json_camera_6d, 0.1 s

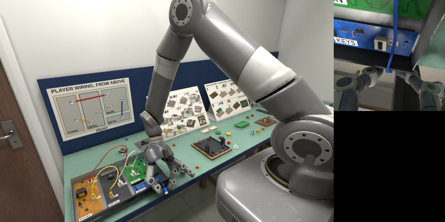R -10 302 657, 18 98 -6, 82 -12 55, 24, tips 0 -25 176, 30 124 158, 0 22 178, -30 125 157. Base. Camera 1380, -5 -93 -37
{"arm": {"position": [-0.010, 0.302, 0.657], "rotation": [-0.535, 0.148, 0.831, 0.824, -0.124, 0.553], "gripper": 0.024, "thumb": [0.000, -0.025, 0.176], "index": [0.030, 0.124, 0.158], "middle": [0.000, 0.022, 0.178], "ring": [-0.030, 0.125, 0.157]}, "base": [0.000, 0.000, 0.000]}

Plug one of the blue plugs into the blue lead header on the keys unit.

{"arm": {"position": [-0.010, 0.302, 0.657], "rotation": [-0.536, 0.146, 0.832, 0.824, -0.124, 0.553], "gripper": 0.013, "thumb": [0.000, -0.019, 0.176], "index": [0.030, 0.124, 0.158], "middle": [0.000, 0.017, 0.178], "ring": [-0.030, 0.125, 0.157]}, "base": [0.000, 0.000, 0.000]}
